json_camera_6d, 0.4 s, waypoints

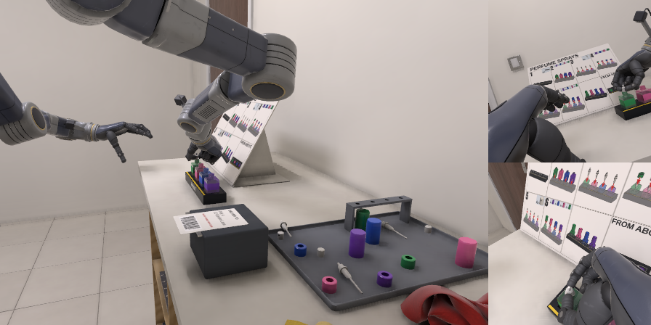R -147 -9 1039, -47 63 61, 72 -12 68, 3, tips 17 32 107, 19 56 109, 7 44 67, -10 41 60, -21 40 54. L -365 -52 1130, 73 69 1, -68 72 -16, 96, tips 15 12 123, 21 -106 124, 4 -106 125, -13 -107 122, -28 -104 102. Base. Camera 1149, 1 -97 -24
{"right": {"position": [-0.147, -0.009, 1.039], "rotation": [-0.508, -0.764, 0.398, 0.720, -0.124, 0.683], "gripper": 0.003, "thumb": [0.017, 0.032, 0.107], "index": [0.019, 0.056, 0.109], "middle": [0.007, 0.044, 0.067], "ring": [-0.010, 0.041, 0.060], "little": [-0.021, 0.040, 0.054]}, "left": {"position": [-0.365, -0.052, 1.130], "rotation": [0.119, -0.112, -0.987, -0.677, 0.717, -0.163], "gripper": 0.096, "thumb": [0.015, 0.012, 0.123], "index": [0.021, -0.106, 0.124], "middle": [0.004, -0.106, 0.125], "ring": [-0.013, -0.107, 0.122], "little": [-0.028, -0.104, 0.102]}, "base": [0.000, 0.000, 0.000]}

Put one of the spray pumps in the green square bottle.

{"right": {"position": [-0.147, -0.007, 1.039], "rotation": [-0.507, -0.764, 0.398, 0.721, -0.123, 0.682], "gripper": 0.001, "thumb": [0.017, 0.033, 0.106], "index": [0.019, 0.054, 0.107], "middle": [0.007, 0.044, 0.068], "ring": [-0.010, 0.041, 0.059], "little": [-0.021, 0.040, 0.055]}, "left": {"position": [-0.366, -0.052, 1.130], "rotation": [0.119, -0.112, -0.987, -0.678, 0.717, -0.163], "gripper": 0.096, "thumb": [0.015, 0.012, 0.123], "index": [0.021, -0.106, 0.124], "middle": [0.004, -0.106, 0.125], "ring": [-0.013, -0.107, 0.122], "little": [-0.028, -0.104, 0.102]}, "base": [0.000, 0.000, 0.000]}
